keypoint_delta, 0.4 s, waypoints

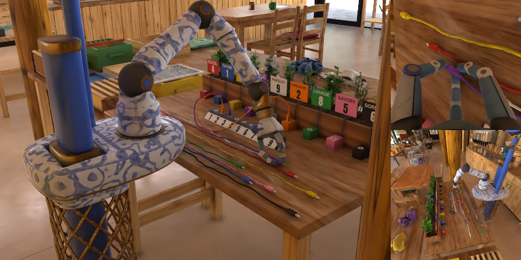R 252 666 1323, 21 84 -50, -32 54 78, 22, tips 0 -31 146, 10 5 146, -13 7 147. Base. Camera 1505, -2 38 93, 100 4 0

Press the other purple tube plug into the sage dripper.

R485530535522424450533441423t500501500i498501500m501499500 B500500500
